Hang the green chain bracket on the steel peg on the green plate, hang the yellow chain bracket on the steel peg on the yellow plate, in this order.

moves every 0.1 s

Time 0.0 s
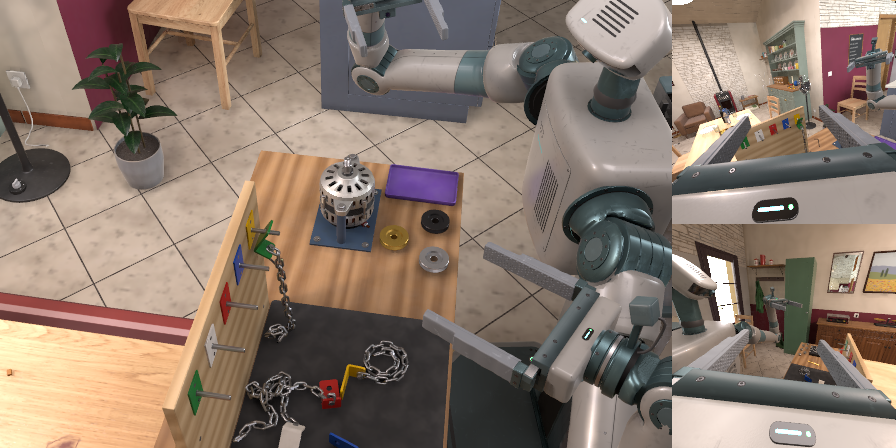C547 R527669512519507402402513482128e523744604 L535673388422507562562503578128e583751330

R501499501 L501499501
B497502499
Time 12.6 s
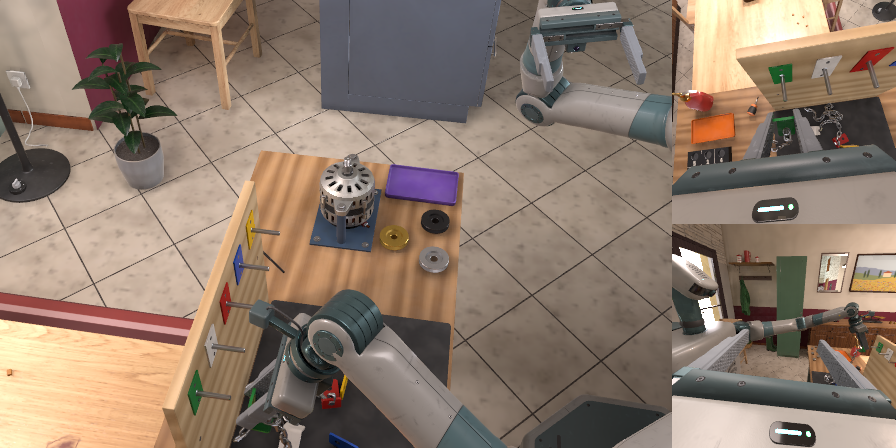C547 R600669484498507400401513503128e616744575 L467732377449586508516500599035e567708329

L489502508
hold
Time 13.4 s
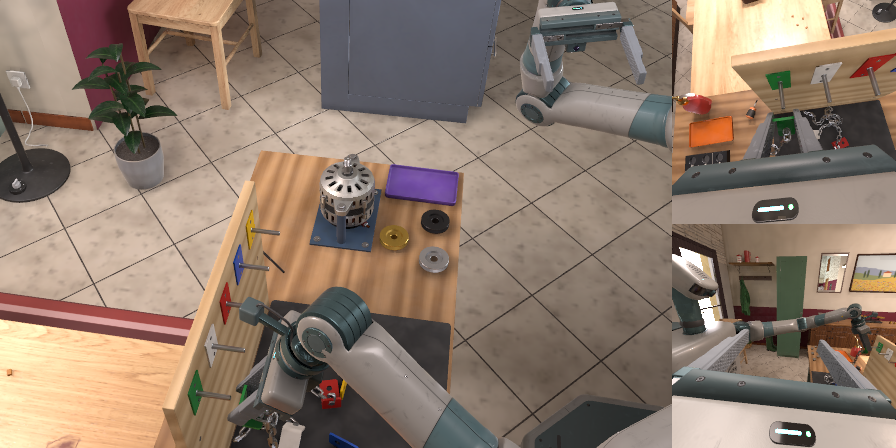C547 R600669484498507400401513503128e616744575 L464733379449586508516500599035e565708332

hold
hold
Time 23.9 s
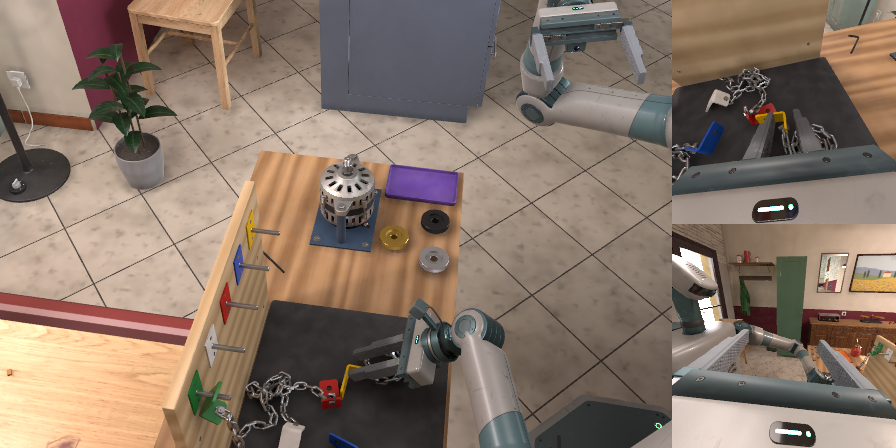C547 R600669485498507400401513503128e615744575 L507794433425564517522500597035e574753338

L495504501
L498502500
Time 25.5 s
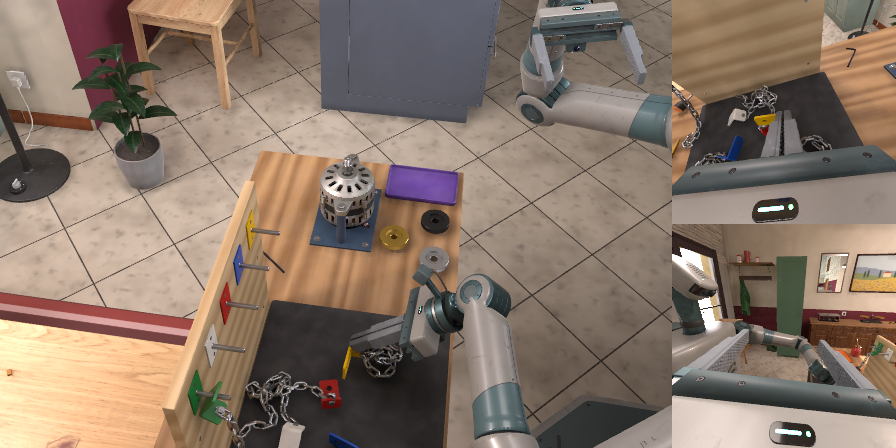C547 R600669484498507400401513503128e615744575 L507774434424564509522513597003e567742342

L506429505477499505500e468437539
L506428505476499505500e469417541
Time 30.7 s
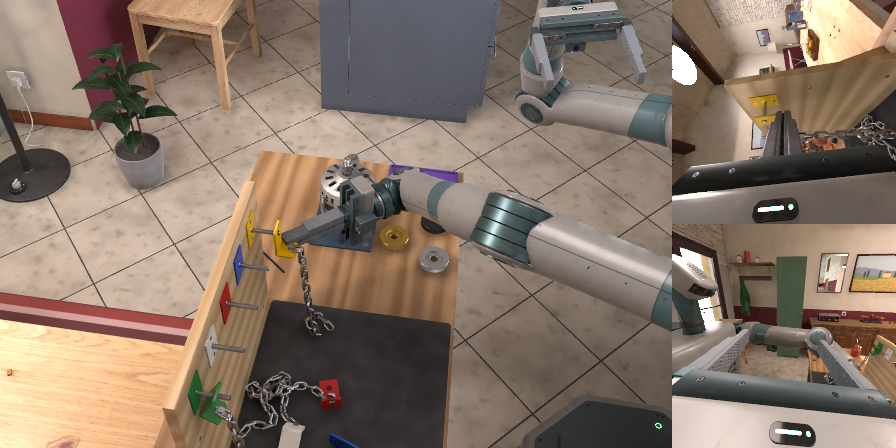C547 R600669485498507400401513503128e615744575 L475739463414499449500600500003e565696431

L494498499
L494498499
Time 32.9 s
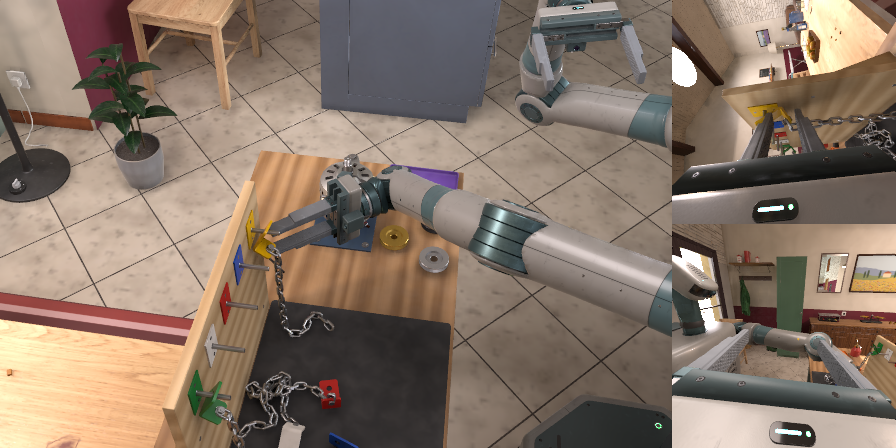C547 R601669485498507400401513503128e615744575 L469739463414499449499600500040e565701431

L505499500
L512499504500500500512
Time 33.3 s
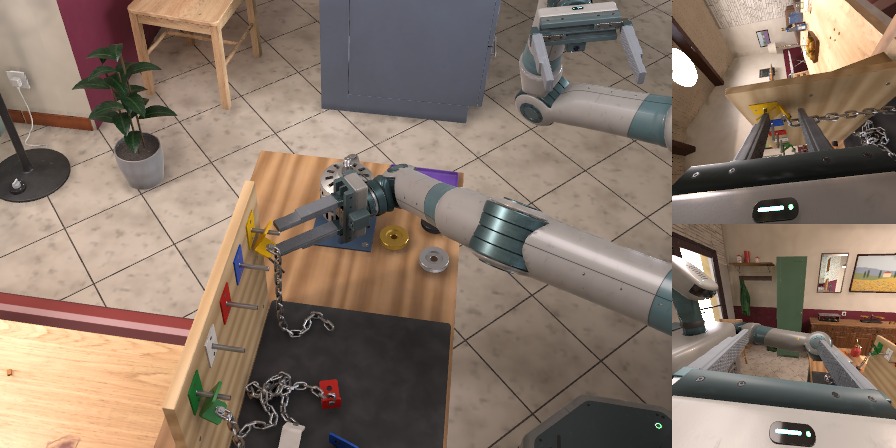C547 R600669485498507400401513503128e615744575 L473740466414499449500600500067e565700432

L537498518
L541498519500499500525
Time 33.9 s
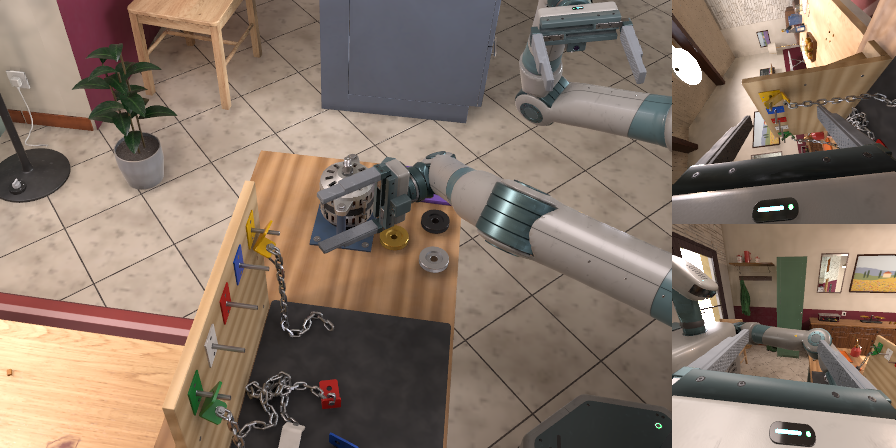C547 R600669485498507400401513503128e615744575 L493738473414500449500600500128e568695436

L529494496
L522495496
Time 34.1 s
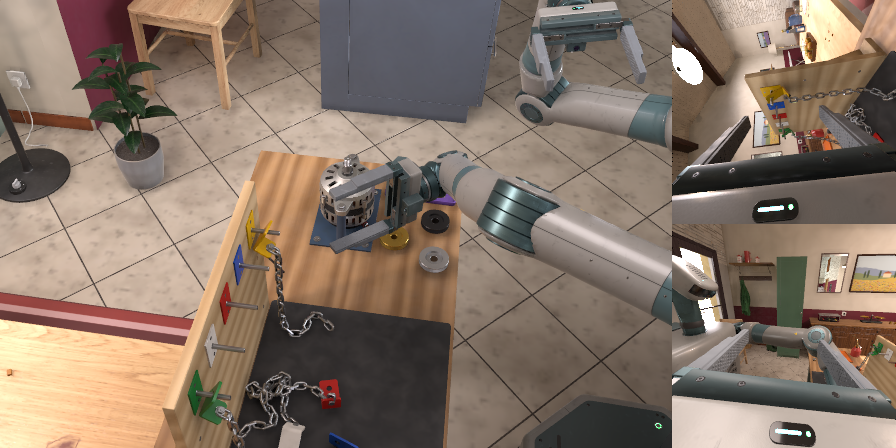C547 R601669485498507400401513503128e615744575 L497737473414500450500600500128e568693435

L513496496
hold
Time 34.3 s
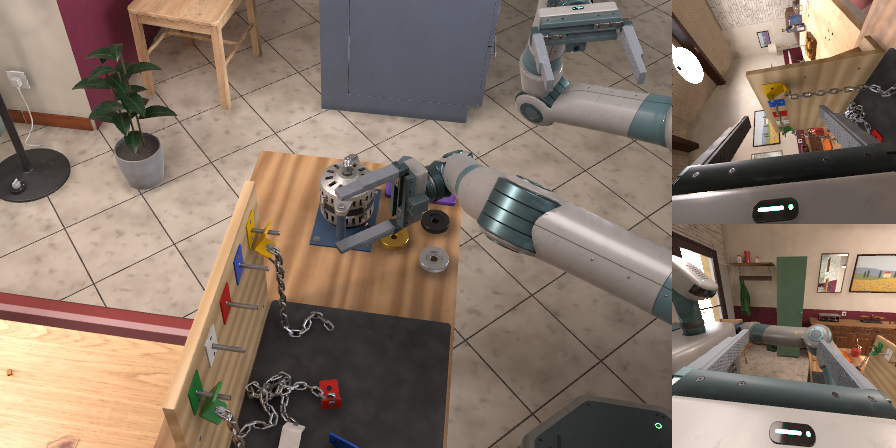C547 R601669485498507400401513503128e615744575 L499737472414500449500600499128e568692434

hold
hold
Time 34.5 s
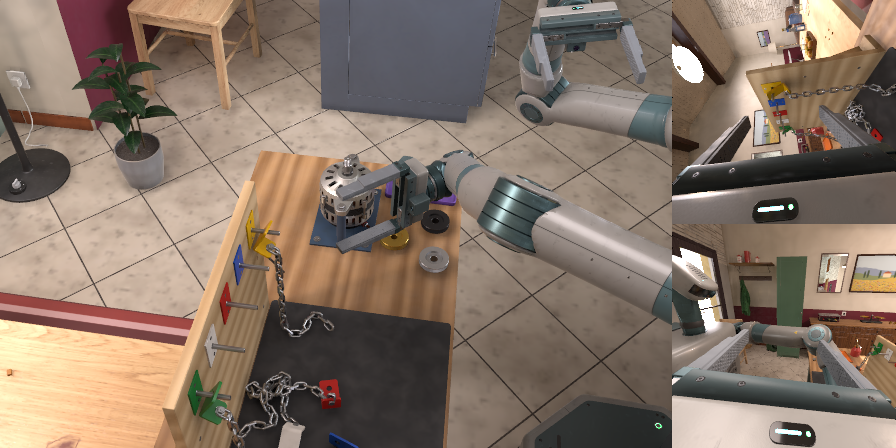C547 R600669485498507400401513503128e615744575 L500737472414500449500600499128e567692434

hold
hold
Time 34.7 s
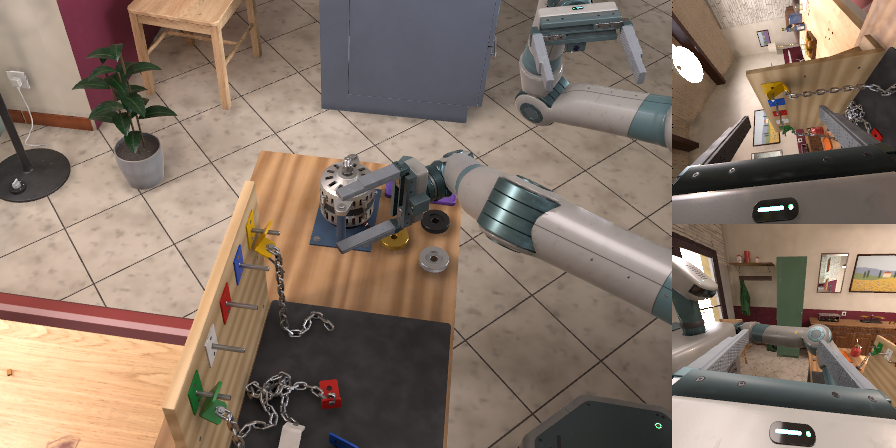C547 R600669485498507400401513503128e615744575 L500737472414500449500600499128e568692435

hold
hold
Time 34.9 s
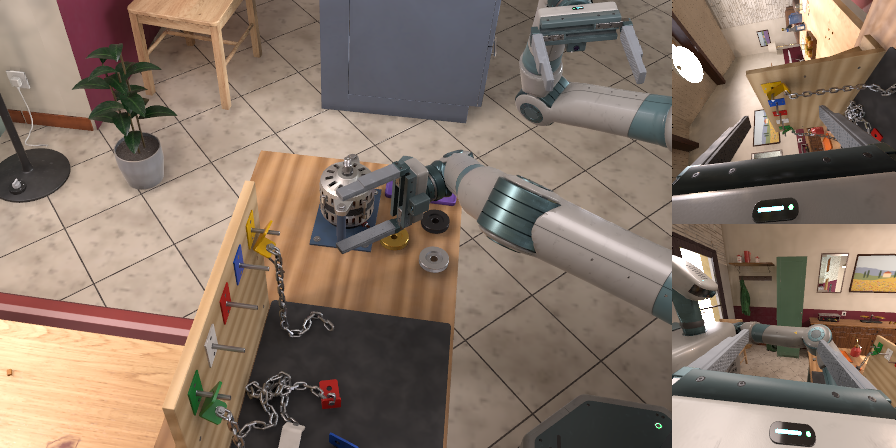C547 R600669485498507400401513503128e615744575 L500737472414500449500600499128e568692435

hold
hold
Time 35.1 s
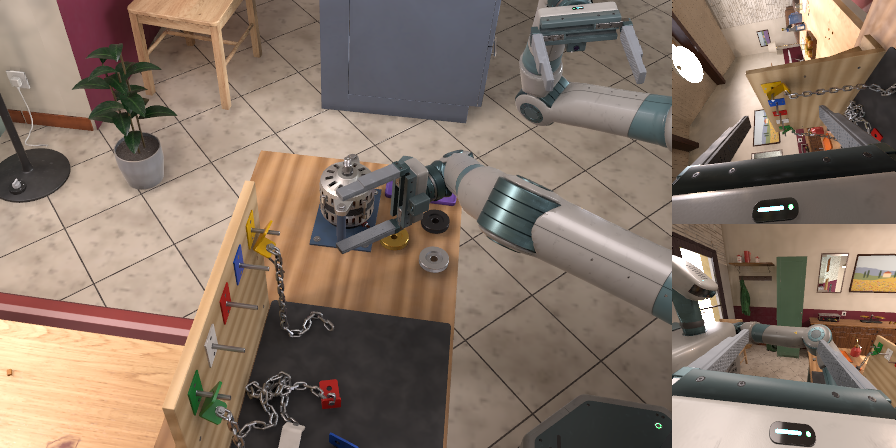C547 R600669485498507400401513503128e615744575 L500737472414500449500600499128e568692435

done
